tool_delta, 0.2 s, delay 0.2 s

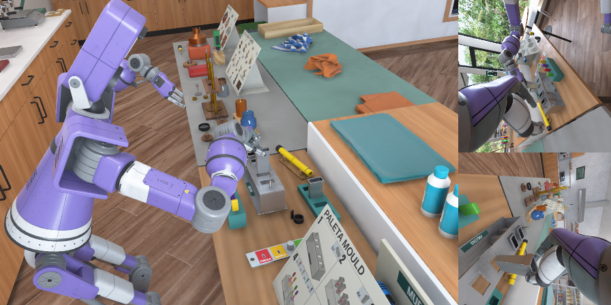R 53 726 1170, 68 72 15, -21 -1 98, 13, tips 15 27 124, 15 66 126, 7 44 66, -10 42 59. L -241 633 1411, 59 77 25, -38 0 92, 20, tips 15 -23 124, 15 -71 125, 7 -43 74, -10 -40 66. Base. Camera 926, -4 53 85, 100 8 0

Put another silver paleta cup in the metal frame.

R527500528499498500487t500502499i500497499m500500503r500499503 L500500500500500500499t500500500i500500500m500500500r500500500 B500500500
